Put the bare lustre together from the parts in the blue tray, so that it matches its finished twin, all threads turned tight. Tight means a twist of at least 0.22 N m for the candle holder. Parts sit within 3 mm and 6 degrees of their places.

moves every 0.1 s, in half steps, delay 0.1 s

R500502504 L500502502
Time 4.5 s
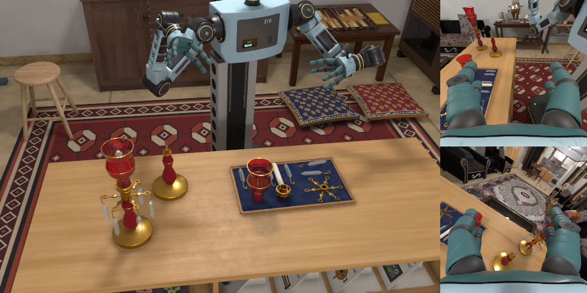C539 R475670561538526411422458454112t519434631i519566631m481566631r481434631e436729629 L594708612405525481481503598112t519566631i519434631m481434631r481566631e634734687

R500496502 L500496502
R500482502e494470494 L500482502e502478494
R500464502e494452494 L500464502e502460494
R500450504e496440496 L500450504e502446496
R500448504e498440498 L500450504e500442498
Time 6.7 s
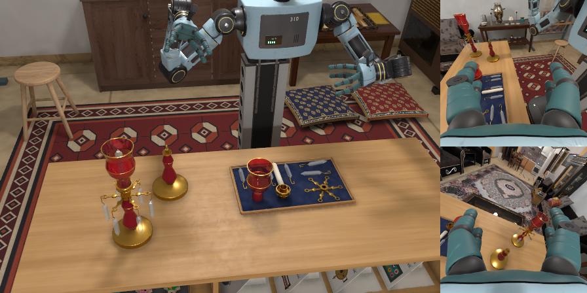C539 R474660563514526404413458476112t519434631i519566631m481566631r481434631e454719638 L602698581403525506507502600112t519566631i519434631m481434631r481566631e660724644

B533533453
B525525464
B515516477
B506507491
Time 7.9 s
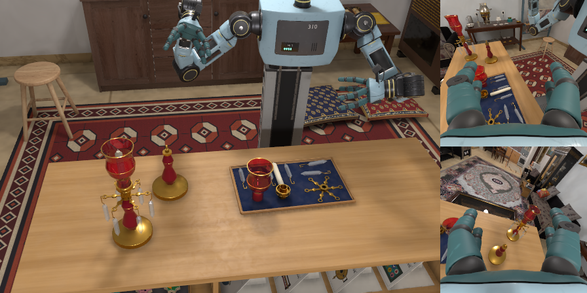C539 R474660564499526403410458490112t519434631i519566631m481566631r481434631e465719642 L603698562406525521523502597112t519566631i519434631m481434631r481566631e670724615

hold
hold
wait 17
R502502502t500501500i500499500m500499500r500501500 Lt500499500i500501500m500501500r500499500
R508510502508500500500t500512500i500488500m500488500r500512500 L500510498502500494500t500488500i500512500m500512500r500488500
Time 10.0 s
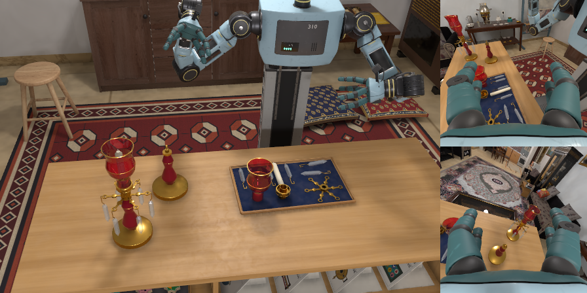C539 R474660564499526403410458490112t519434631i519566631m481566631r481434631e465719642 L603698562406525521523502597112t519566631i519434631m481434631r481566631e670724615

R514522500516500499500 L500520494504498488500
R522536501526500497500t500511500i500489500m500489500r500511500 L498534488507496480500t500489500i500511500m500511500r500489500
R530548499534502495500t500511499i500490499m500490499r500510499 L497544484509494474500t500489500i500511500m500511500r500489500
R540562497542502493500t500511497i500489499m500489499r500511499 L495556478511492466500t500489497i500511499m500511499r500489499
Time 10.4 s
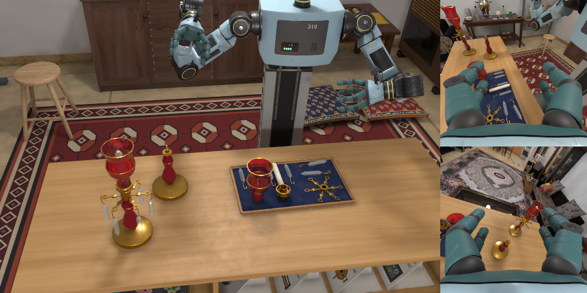C539 R476663564499535406409460486090t519447631i519553632m481553632r481447632e464717642 L603701561407531521522498598091t519553631i519446631m481446631r481554631e670724614

R548576496550504494500t500511492i500489495m500489495r500511495 L493566472513490460500t500489493i500511495m500511495r500489495
R556592496556504494500t500517483i500488487m500488487r500512487 L491574468516488457500t500486485i500511488m500511488r500489488
R562604494558504494500t500515484i500484483m500484483r500516483 L491578464516484453500t500485483i500517482m500517482r500483482
R566612494556506492500t500512488i500486485m500486485r500514485 L489582462514482450500t500488487i500514485m500514485r500486485
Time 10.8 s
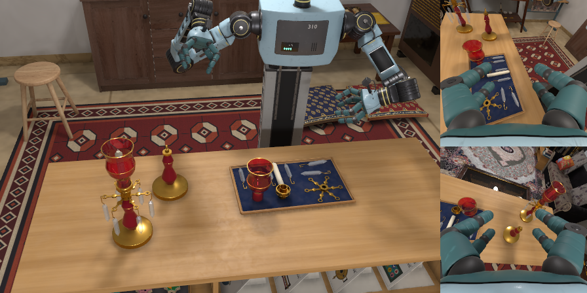C539 R484676563499558419408468478057t519466620i519539624m481539624r481461624e459709643 L601712556414548520515487598059t519536621i519460625m481460625r481540625e671721611

R570614494554506492500t500508493i500489489m500489489r500511489 L489584460514480448500t500491491i500511488m500511488r500489488
R570618494550506492500t500508496i500491493m500491493r500508493 L489584460512478448500t500497497i500508493m500508493r500492493
R568618496546508492500t500508498i500492496m500492496r500508496 L489582460510478448500t500497498i500502497m500502497r500498497
R568620496542508491500t500504499i500492498m500492498r500508498 L489584460508476450500i500503498m500503498r500497498
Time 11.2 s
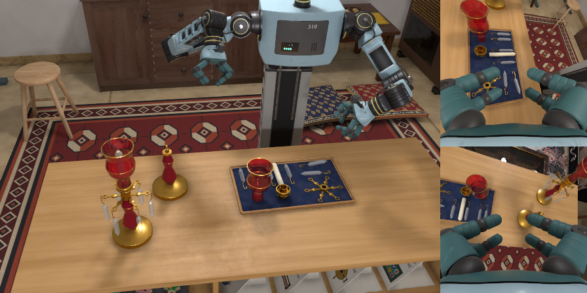C539 R495695562498579439406478474031t519478610i519525611m481525611r481475611e455698642 L600726549429568517500476597035t519525610i519475610m481475610r481525610e668717607

R568620496538508493500t500505499i500498498m500498498r500502498 L487584460508474450500t500496498i500504498m500504498r500496498
R572620495534506493500t500507496i500493495m500493495r500507495 L487584462506472450500t500499500i500502499m500502499r500498499
R574620493530506495500t500502499i500497498m500497498r500503498 L487586462504472450500
R574618493528508495500t500498501i500499501m500499501r500502501 L489586466502472450500
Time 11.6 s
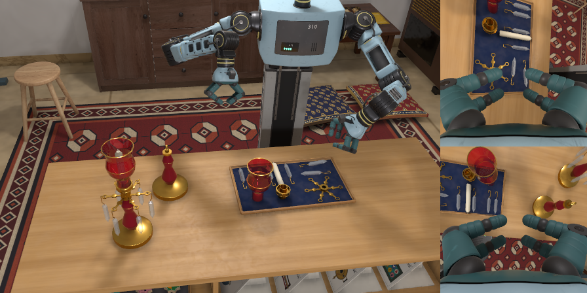C539 R505714561499591458404487475017t519485607i519518607m481518607r481482607e457698634 L598739543447584512480474594030t519523609i519477609m481477609r481523609e664714602

R574618495528508497500i500501502m500501502 L489586468502470452500e445492474
R574618495528508497500e552546444 L489588470500470452500
R574618495530508497500e552540448 L489590474498470452500
R572618493530508497500e556538450 L491590478496470454500
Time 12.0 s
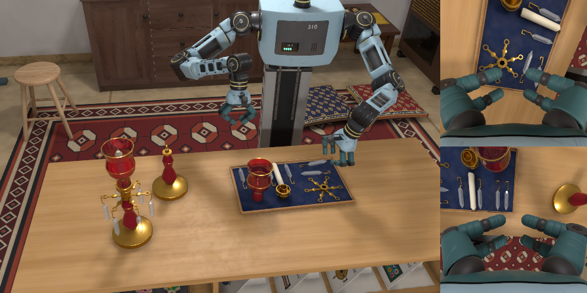C539 R517733560499596473403493478020t519482609i519518609m481518609r481482609e465708625 L597754537470595508460480589030t519523609i519477609m481477609r481523609e656713598

R570614492530508497500 L491586484494470456500
R564604494528508497500 L492578490491474462500
R556590496526508499500 L494568494491478468500
R546574498522506499500 L496558498493484478500
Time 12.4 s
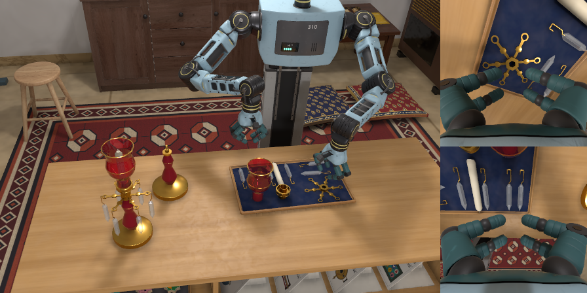C539 R527751559499600490402498482020t519482609i519518609m481518609r481482609e474715618 L596767534492600503443493582030t519523609i519477609m481477609r481523609e646712595

R536556497516504499500 L498548500
R522536499510502498500 L500534502498496494500
hold
hold
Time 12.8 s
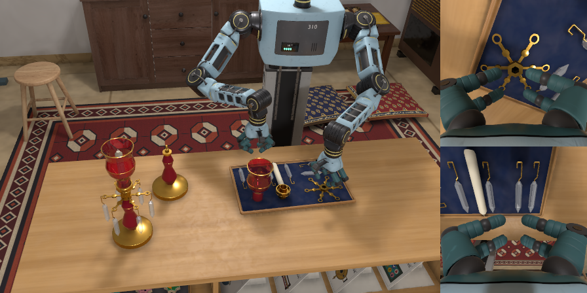C539 R533760558500600500401500484020t519482609i519518609m481518609r481482609e482719614 L596774533500600501438499579030t519523609i519477609m481477609r481523609e641713595

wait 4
L502502502
L502502504
hold
hold
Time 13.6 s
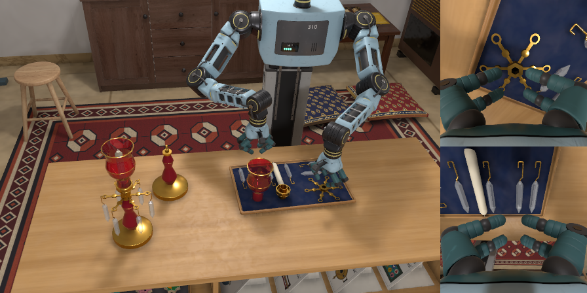C539 R533760558500600500401500484020t519482609i519518609m481518609r481482609e482719614 L596775534500600500438500579030t519523609i519477609m481477609r481523609e641713595

hold
L500518504498498500500
L498534504
L498550506
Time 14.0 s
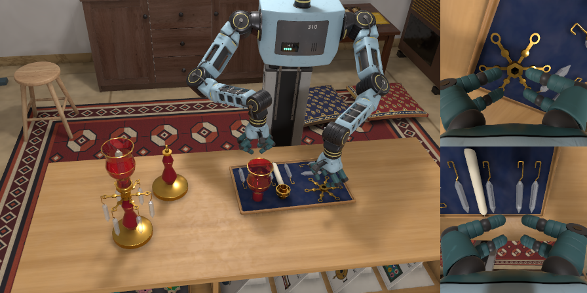C539 R533760558500600500401500484020t519482609i519518609m481518609r481482609e482719614 L596776534500600500438500579030t519523609i519477609m481477609r481523609e641714596

L498556504
L498550504
L500540502
L502526502
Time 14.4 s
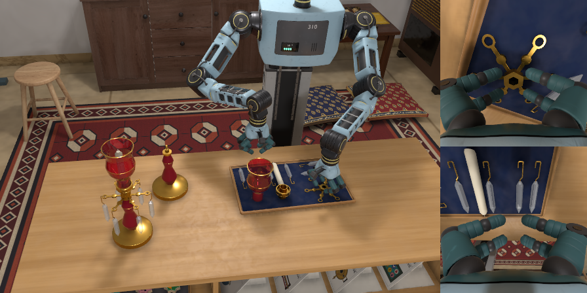C539 R533760558500600500401500484020t519482609i519518609m481518609r481482609e482719614 L595784534500600500438500578030t519523609i519477609m481477609r481523609e638715596

hold
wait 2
Lr500501500
Lt500495500i500505500m500505500r500495500
hold
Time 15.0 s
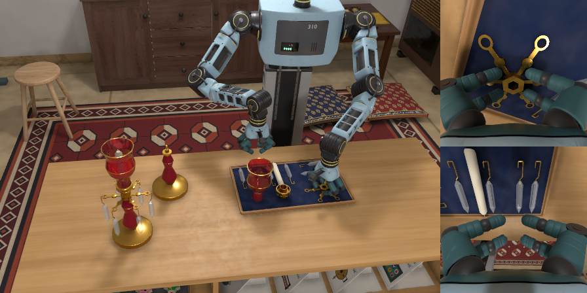C539 R533760558500600500401500484020t519482609i519518609m481518609r481482609e482719614 L595786534500600500438500578030t519523609i519477609m481477609r481523609e637716597

Lt500495500i500505500
Lt500495500i500505500m500505500r500496500
Lt500499499i500502499m500502499r500498499
Lt500496497i500507496m500507496r500494496
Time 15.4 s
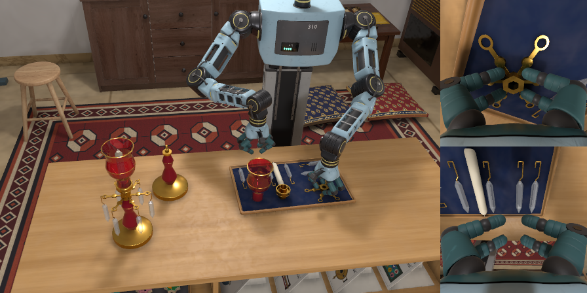C539 R533760558500600500401500484020t519482609i519518609m481518609r481482609e482719614 L595786534500600499438500578022t519519610i519481610m481481609r481519609e637716597

Lt500493494i500512492m500511492r500489492
Lt500492495i500513492m500512492r500488492
Li500512492
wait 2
R514504500494492498500 L502482502
R530506499488480496500 L504456504500502500500
R552508500478464495500 L518424513500512500500
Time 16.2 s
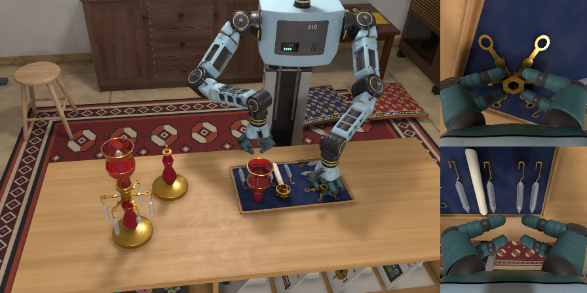C539 R534760558501600499402500482020t519482609i519518609m481518609r481482609e482719614 L596785534500600500438500578022t519519609i519481609m481481609r481519609e638716597

R570506500472452495500 L535404527500524500500e574492503
R586504499468442495500 L564404548500536500500
R598500497468434497500 L588412565502542500500
R606498496470428501500 L603422576502546498500
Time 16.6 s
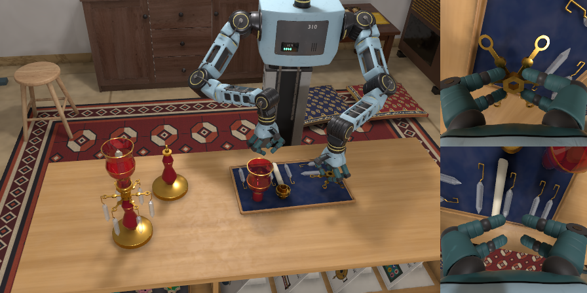C539 R544761557505599485409498458020t519482609i519518609m481518609r481482609e483720614 L601771539500600498448501586022t519519609i519481609m481481609r481519609e648715597

R610496494472426507500 L607424580504546498500
R612496492478426511500 L605420578504546498500
R612498492485424516500e572484444 L603414578504546498500
R612502492497424518500e586476439 L599408575504546498500
